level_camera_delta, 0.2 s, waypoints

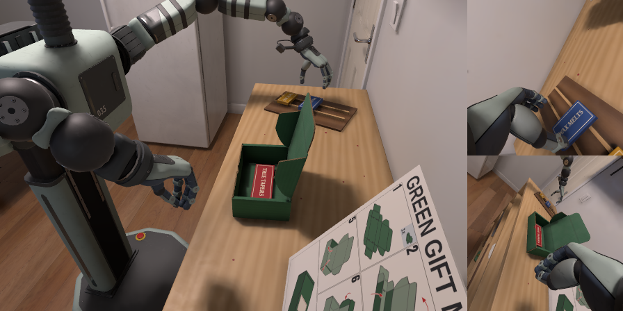R -111 369 366, 8 100 -3, 73 -4 69, 0, tips 11 36 103, 19 41 105, 4 43 105, -11 42 102. L 254 416 947, 1 100 -1, -83 1 56, 66, tips 13 0 104, 17 -79 105, 3 -79 106, -10 -79 102. Base. Camera 1399, -2 60 80, 100 4 0

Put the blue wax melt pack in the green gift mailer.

R500500500500500500500t500502499i500498499m500499499r500500500 L500533498500500500501t500500500i500500500m500500500r500500500 B500500500
